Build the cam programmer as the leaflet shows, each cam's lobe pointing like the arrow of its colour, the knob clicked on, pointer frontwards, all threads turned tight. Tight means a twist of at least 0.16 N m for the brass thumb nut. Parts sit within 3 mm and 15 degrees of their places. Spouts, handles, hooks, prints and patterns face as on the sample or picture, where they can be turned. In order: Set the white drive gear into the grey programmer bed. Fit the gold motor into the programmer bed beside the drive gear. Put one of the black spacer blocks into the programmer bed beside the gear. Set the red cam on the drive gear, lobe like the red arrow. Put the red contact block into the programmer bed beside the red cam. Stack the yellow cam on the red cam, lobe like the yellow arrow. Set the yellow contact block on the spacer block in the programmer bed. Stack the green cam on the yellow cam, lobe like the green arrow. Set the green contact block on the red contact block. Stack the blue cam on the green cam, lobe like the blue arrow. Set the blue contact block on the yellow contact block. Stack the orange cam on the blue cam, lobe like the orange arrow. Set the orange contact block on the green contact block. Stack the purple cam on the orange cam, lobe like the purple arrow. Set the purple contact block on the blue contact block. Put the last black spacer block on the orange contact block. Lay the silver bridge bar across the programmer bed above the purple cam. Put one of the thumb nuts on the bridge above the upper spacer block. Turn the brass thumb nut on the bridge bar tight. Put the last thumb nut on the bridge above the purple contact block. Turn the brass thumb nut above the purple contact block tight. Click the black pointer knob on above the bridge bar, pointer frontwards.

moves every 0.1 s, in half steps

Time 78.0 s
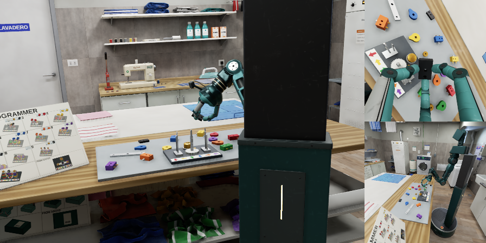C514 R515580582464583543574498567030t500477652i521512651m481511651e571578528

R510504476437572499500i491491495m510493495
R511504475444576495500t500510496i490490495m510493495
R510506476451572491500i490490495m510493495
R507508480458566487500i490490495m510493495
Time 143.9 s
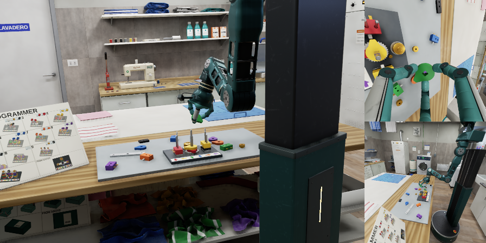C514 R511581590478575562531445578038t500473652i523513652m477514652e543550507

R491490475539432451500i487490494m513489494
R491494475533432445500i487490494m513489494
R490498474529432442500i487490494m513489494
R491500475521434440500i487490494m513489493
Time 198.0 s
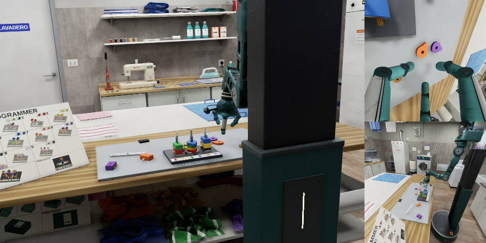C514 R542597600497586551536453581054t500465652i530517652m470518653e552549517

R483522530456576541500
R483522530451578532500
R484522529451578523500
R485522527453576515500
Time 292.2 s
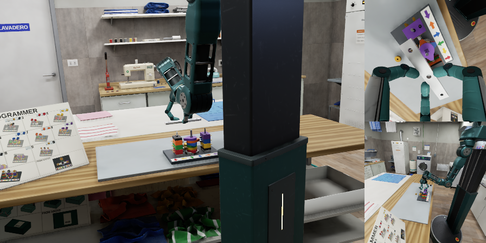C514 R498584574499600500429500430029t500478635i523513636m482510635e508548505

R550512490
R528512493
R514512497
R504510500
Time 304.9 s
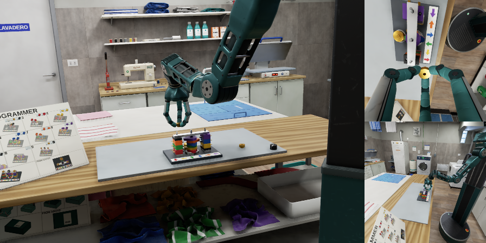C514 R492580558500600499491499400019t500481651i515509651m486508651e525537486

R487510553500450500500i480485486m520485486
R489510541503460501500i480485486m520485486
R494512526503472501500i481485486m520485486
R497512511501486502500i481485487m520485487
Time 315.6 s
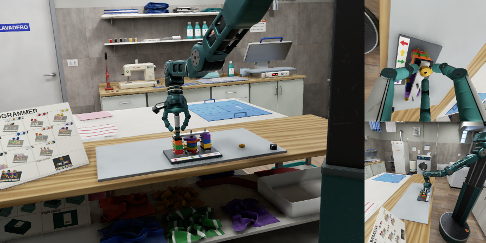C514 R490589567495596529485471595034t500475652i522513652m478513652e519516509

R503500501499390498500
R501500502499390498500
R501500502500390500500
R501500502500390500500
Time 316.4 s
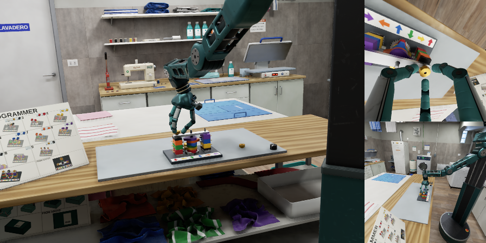C514 R490589567472596492408471475034t500475652i522513652m478513652e519515509

R497500502499392498500
R497498502500392500500
R497500502500390500500
R497502502502390499500
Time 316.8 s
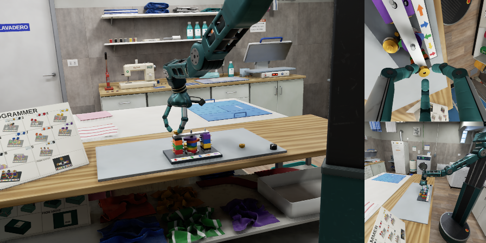C514 R490589567487596474456471415034t500475652i522513652m478513652e518515510

R496500500501394502500t500503500i498499500m502499500
R497500499501410502500t500505500i496497500m504498500
R500502500502430499500t500505500
R500504500500462500500t500501500i499499500m501500500
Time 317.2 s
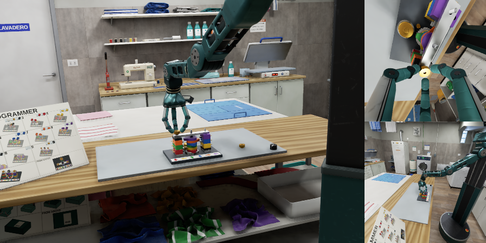C514 R490589567506596472519471406027t500478653i519511653m481511652e519515509

R500502500500494500500t500505498i493496497m507496497
R502500499500524500500t500511495i487492493m513492493
R503500498500548500500t500513494i484491491m516491491
R503500498500576500500i487492493m513493493
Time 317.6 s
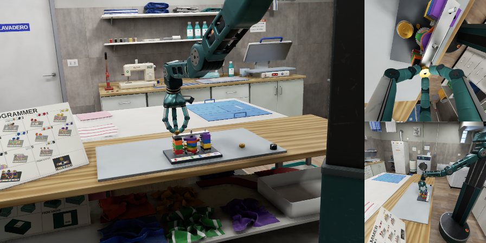C514 R490589567502596472506471404020t500481652i515509651m484509651e519515509

R505500497500598500500t500513495i487492493m513492494
R505500497500608500500t500513494m513492493
R504500495500610500500i487492493
R504500495500610500500t500512495i488492494m512492494
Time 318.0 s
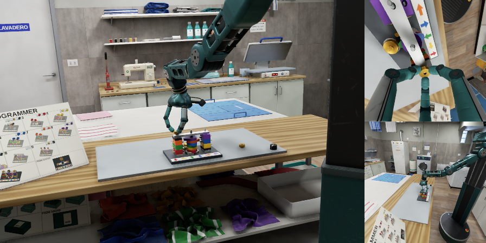C514 R490589567481596479437471428020t500481652i515509651m484509651e519516509

R503500494500610500500t500511495i489493494m511493494
R502500495497610499500i489493495m511493495
R501500493497608499500t500509496i490494495m510494495
R501500493500610500500i491494495m509494495
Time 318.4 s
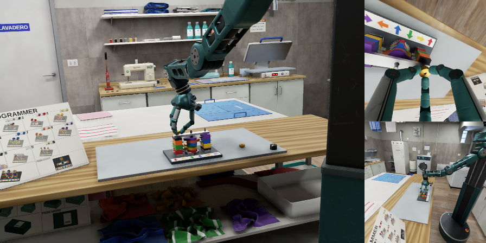C514 R490589567471596499404471498020t500481652i515509651m484509651e519515509

R499500494500608500500t500508497i492494496m508495496
R497500495498608501500i492495496m507495496
R497500495498610501500i493495496
R497500495500608500500t500507497i494495497m507495497
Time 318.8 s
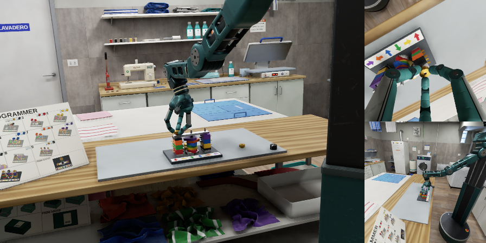C514 R490589567480596521434471570020t500481652i515509651m484509651e519515509

R496500497500608500500i494495497m506496497
R496500497498608501500t500506497i494495497m506496497
R496500500498610501500i494496497m505496497
R496500500500610500500i495496497
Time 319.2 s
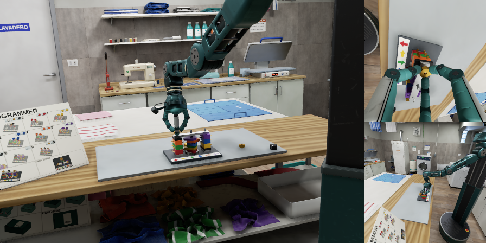C514 R490589567502596528507472596021t500481652i516509652m484509651e518515509

R497500502501610502500i494495497m505496498
R497500502501608502500t500507497i493494496m506495497
R497500504500610500500i491494495m508495496
R499500503500610500500t500508496i491494495
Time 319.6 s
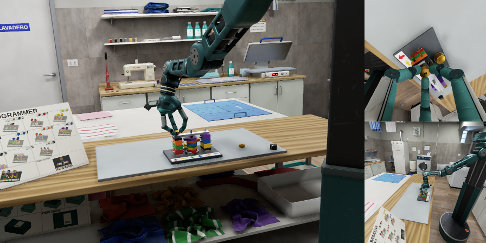C514 R489589567523596517575471559020t500481652i516509651m484509651e518514510

R500500504501608502500t500508497i491494496m507495497
R500500504501610502500i491494495m506496497
R502500503500608500500i491493495m507495497
R504500503500608500500t500508496i491493495m506496497
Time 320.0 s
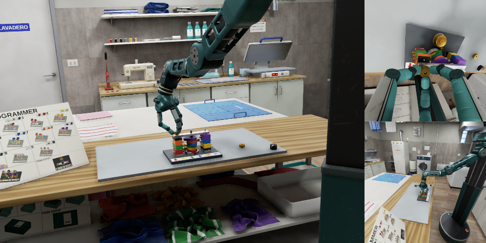C514 R489589567528596495595471485020t500481652i516509651m485509651e518514510

R504500503502606499500t500507497i492494496m505496498
R504500503502592499500i494494497m504497499
R503500501502570499500i494494497m503497499
R504500500502540499500t500506497i494494497
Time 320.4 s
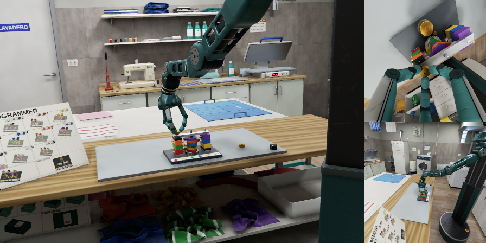C514 R489589567519596478564471428020t500481652i516509652m485509651e519515509

Ri495495497m503498498
R502500499t500505498i496495498m502498499
Rt500504498i497496498m501499499
Rt500503499i498497499m500499500
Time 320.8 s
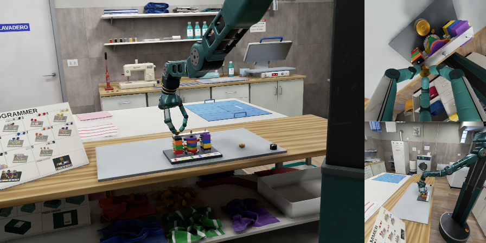C514 R489589567517596477559471425021t500481652i516509652m484509651e519515509

R502500499500498500500t500501500i499499500
R501500497500496500500t500499500i501500500m501500500
R501500497500496500500m499500500
R502500499500492500500t500499500i502501500m498501500
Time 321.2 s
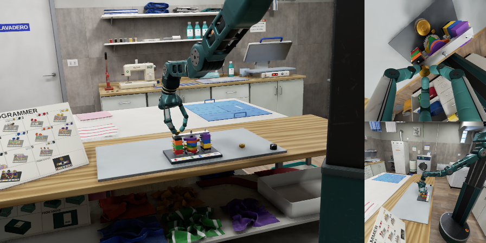C514 R489589567518596478561471426023t500479653i517510652m484509651e519515509

R500498500500476500500t500498500i502501500m497502500
R499498498500458500500t500497500i503502500m497502500
R498498497500430500500t500497499
R498498497500404500500i503501500m498501500
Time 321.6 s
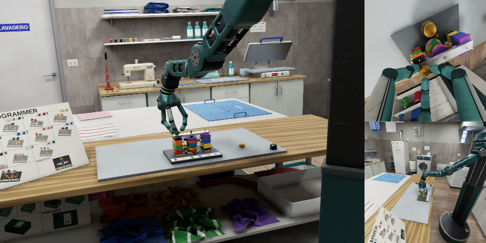C514 R490589567524596485581471450029t500476652i520511652m481511651e519516509

R498498497500392500500t500499500m498501501
R500500496500390500500m498501501
R501500497500390500500t500499501i501501501m498501501
R501500497500392500500
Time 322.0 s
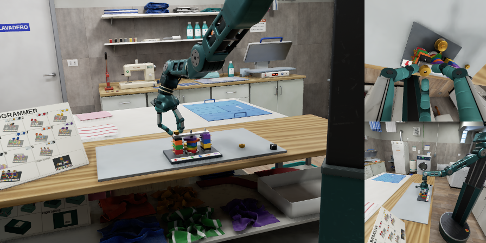C514 R489589567528596508592471526033t500475652i521512652m479512652e519516509

R503500498500392500500
R503500498500390500500
R503498498499390498500
R503500498499392498500
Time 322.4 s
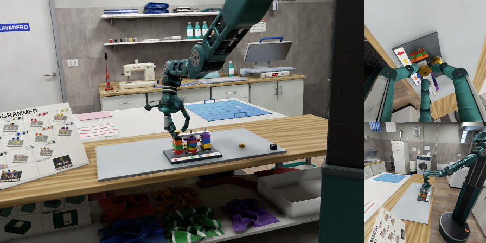C514 R490589567513596526543471586035t500474653i522513653m478512652e519516509

R503500498500392500500
R504500500500390500500
R503500501499390498500
R501498502499392498500
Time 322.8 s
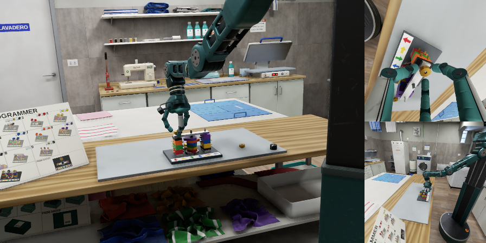C514 R490589567490596527465471589035t500474653i522513653m478513652e519516509

R501498502500390500500
R502500503500390500500
R502500503499392498500
R499500503500390500500
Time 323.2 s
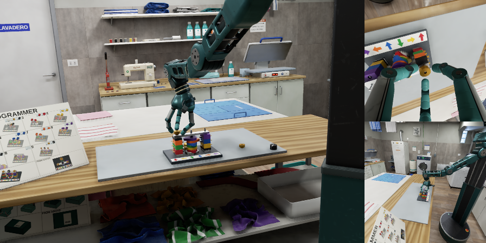C514 R490589567473596510411471535035t500474653i522513653m478513652e519515509

R499500503500390500500
R499500503502390499500
R497500504502390499500
R497502502500392500500
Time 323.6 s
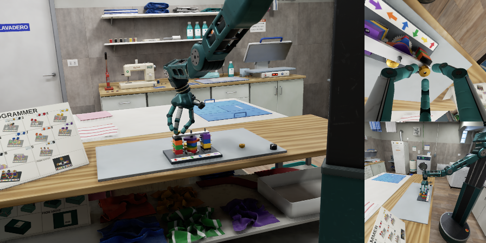C514 R490589567474596487415471456035t500474653i522513653m478513652e519515509

R497500502500392500500
R498500501502390499500
R496500500502390499500
R496500500500394500500t500504500i497498500m502499500
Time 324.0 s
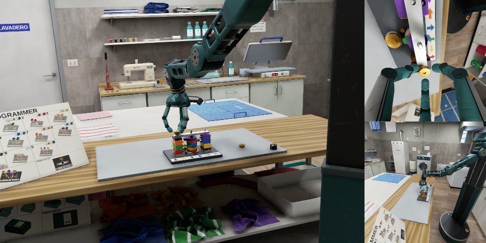C514 R490589567493596472475471408035t500474653i522513653m478513652e519515509

R496500500500410500500t500506500i495497500m504498500
R498502501500430500500
R500504500500462500500t500504499i495497498m504497499
R502502499500494500500t500509496i489494494m510494495
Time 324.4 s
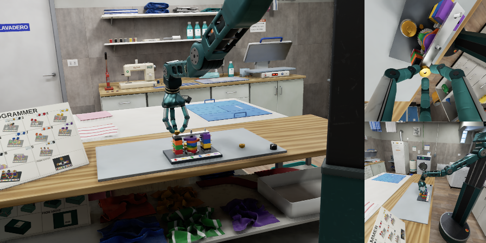C514 R490589567508596472524471407025t500479653i518510653m482510652e518515509

R502500499500524500500t500501500i499500500m501499500
R503500498500550500500
R503500498500578500500t500502499i498499499m501499500
R505502497500598500500t500506497i493496496m506496497
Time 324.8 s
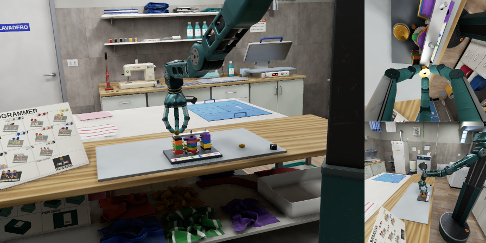C514 R490589567497596471490471405023t500479653i517510652m483510652e519515509

R505500497500608500500
R504500495500610500500i495497498m505497498
R503500496500610500500t500507498i493496498m507496497
R503500496500610500500t500508497i492495497m508495496
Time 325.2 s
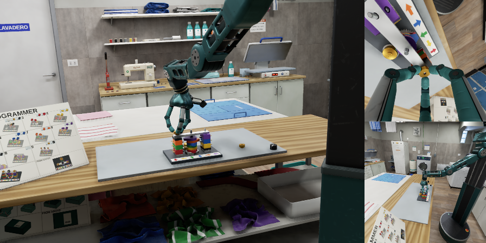C514 R490589567477596483423471443021t500480652i516509652m484509652e519516509

R502500495500608500500
R502500495500608500500t500506498i494496497m506496497
R500500496497610499500t500504498i496498498m504497498
R500500496497608499500t500503499i497498499m503498499
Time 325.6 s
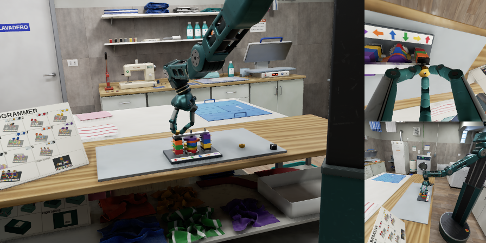C514 R490589567472596505406471518021t500481652i515509652m484509652e519515509

R498500497500608500500t500502499i498499499m502499499
R497500495500610500500i498499499m501499499
R498500497500610500500i499499499
R496500497500608500500
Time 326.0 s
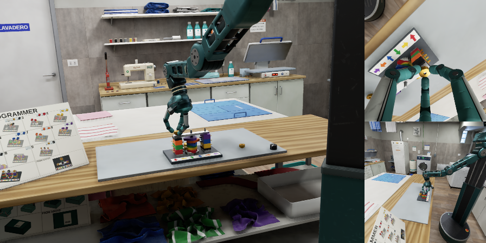C514 R490589567485596525450471582022t500480652i516509652m483510652e518515509

R497500499500608500500t500503499i497498499m504497499
R497500499499610503500t500505498i494497497m506496497
R498500501499610503500i493496497m507496497
R498500501500610500500i494497497m506496497
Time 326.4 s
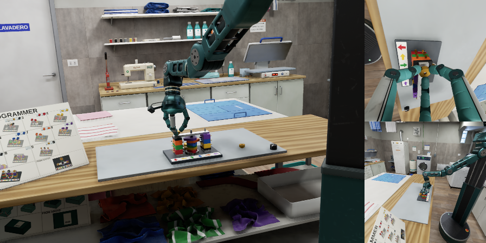C514 R489589567508596527526471592021t500481652i516509652m484509651e519515509

R498500501500610500500i495497498m505497498
R498500501500610500500m504498498
R499500503500608500500t500504498i496498498
R499500503501610502500t500503499m503498499
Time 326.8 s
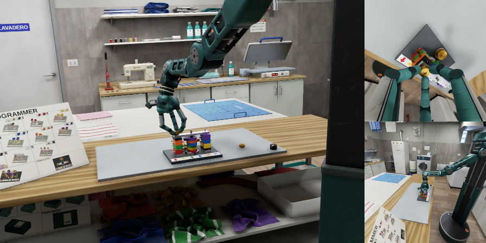C514 R489589567526596512586471543020t500481652i516509652m485509651e518514510

R502500503503610501500
R502500503502610499500i495497498
R502502503502610499500
R503502505502606499500i497498499m501499499
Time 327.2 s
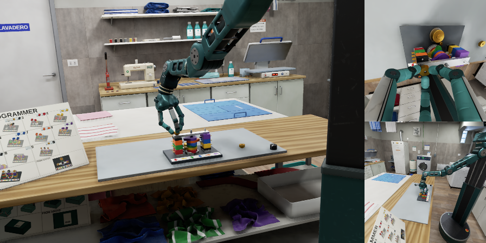C514 R489589567527596489589471465019t500480652i515509651m486508651e518515509

R505502504502590499500i498499499m499500500
R505502504502570499500t500503499i499499500m498501501
R504502503502540499500
Ri499499500m499500500
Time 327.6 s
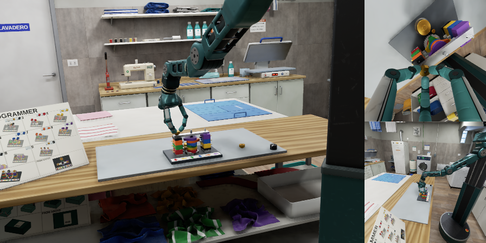C514 R489589567517596477560471425020t500480652i515509651m485509651e518514510

Ri499498500m500499500
Rt500502499i500499500m500499500
Ri500499500m499500500
Rt500501500
R502502499500498500500t500499500i501500500
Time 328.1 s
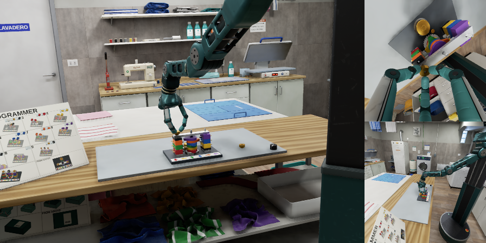C514 R489589567518596477559471425020t500480653i515509651m485509651e518515509

R502500499500494500500i501501500m499501500
R502500499500490500500t500498500i502501500m498501500
R502500499500478500500t500497500i503502500m497502500
R500498500500458500500t500495500i505503500m496502500
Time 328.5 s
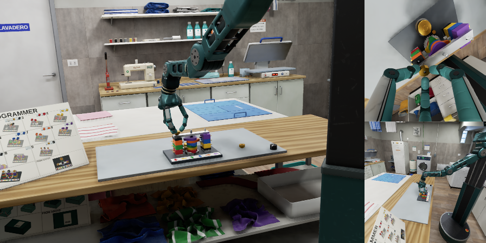C514 R489589567520596479566471431024t500477653i517510651m483510651e519515509

R499498498500430500500i504502500
R498498497500404500500t500498500i503502501m497502501
R497500495500392500500i502501501
R498500497500390500500m498501501
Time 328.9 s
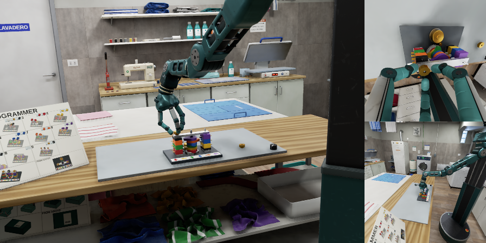C514 R489589567529596495595471486033t500474653i521512652m480512652e519516509

R501500497500390500500i501501501
R503498496500392500500
R503500498500390500500m499501500
R503500498498390501500
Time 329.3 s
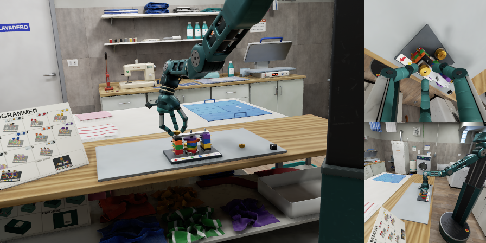C514 R490589567522596519574471561035t500474653i522513653m479512652e519516508

R503498498498390501500
R503498498500390500500
R504500500499392498500
R503500501499392498500
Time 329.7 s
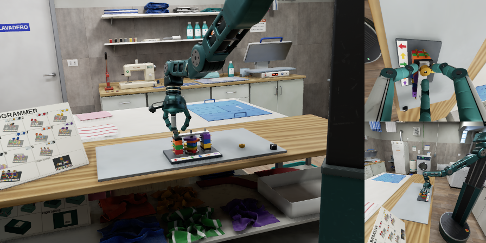C514 R490589566501596528504472596035t500474653i522513653m478513652e519516509

R503500501500392500500
R503500501500390500500
R501500502500390500500
R501500502500390500500
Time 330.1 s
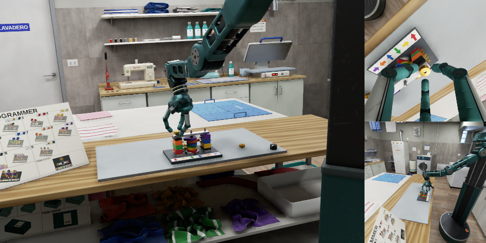C514 R490589567479596520432471568035t500474653i522513653m478513652e519515509

R501500502502392499500
R499500503502390499500
R499500503499390498500
R497500504499392498500
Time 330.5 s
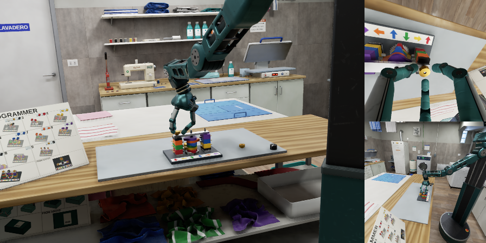C514 R490589567471596498404471495035t500474653i522513653m478513652e519515509

R497500504500390500500
R497500504500390500500
R497500502502392499500
R497498502503392501500
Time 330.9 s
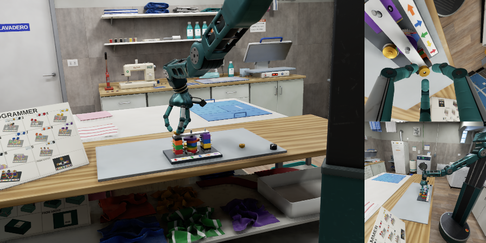C514 R490589567482596477439471426035t500474653i522513653m478513652e518515509

R497500499500392500500
R497502499500394500500t500504500i497498500m502499501
R497502502500408500500t500506500i495497500m504498501
R498502501500430500500t500506500m504498500
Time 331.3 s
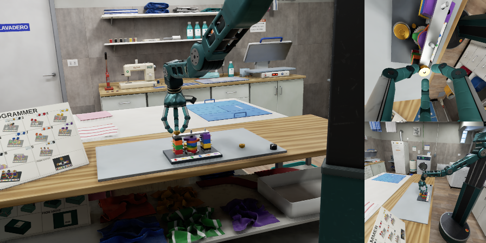C514 R490589567503596471508471405030t500477653i520511653m479512653e518515509

R500502500500462500500t500503499i496498499m504498499
R502502499501494502500t500508496i490494495m510494495
R502500499501524502500t500502500i499500500m502499500
R501500497500550500500t500501500
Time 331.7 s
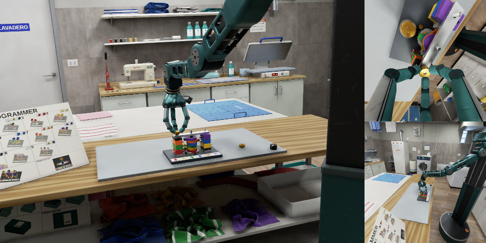C514 R490589567505596472517472406021t500480652i516509652m484509651e519515509

R503500498500576500500t500504499i496498499m502499499
R505500497500598500500t500507496i491495495m507496496
R505500497500608500500t500505497i494496497m505497497
R503500496500610500500t500503498i497498498m502499499
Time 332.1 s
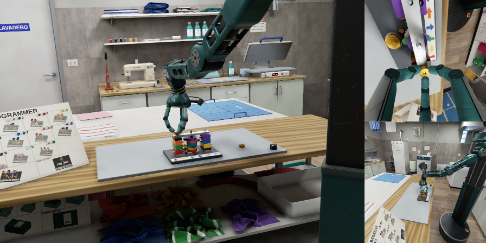C514 R490589567486596475453471416020t500480652i515509651m485509651e519516509

R503500496500610500500t500505498i496498498m503498499
R503500496500608500500
R502500495498608501500
R500500496498610501500m504497498
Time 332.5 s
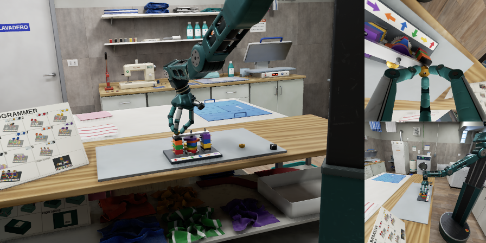C514 R490589567472596494407471478020t500481652i515509651m484509651e519516509

R500500496499610498500i496497498
R498500497499610498500
R498500497500608500500
R498500497498608501500
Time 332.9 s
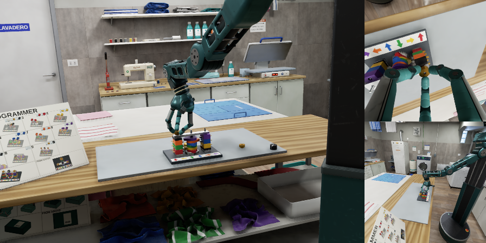C514 R490589567477596517421471554020t500481652i515509651m485509651e518515509

R498500497498608501500
R498500497500608500500
R497500499500610500500
R497500499500610500500
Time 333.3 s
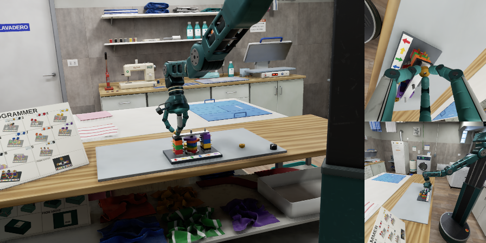C514 R489589567496596528487471595020t500481652i515509651m485509651e518515509

R498500501500610500500
R498500501501610502500m503497499
R499500503501610502500i495497498m503497499
R499500503501610502500m502498499
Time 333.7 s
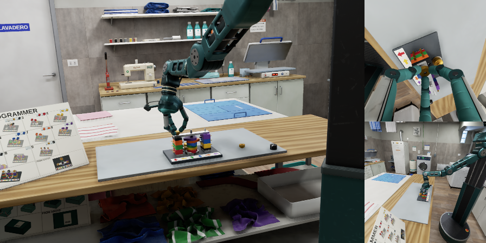C514 R489589567519596522561471574019t500481652i515509651m486508651e518515509

R499502503500610500500m502498499
R500502504500610500500i495497498m504498499
R502502503501608502500m503498499
R503504505503610501500
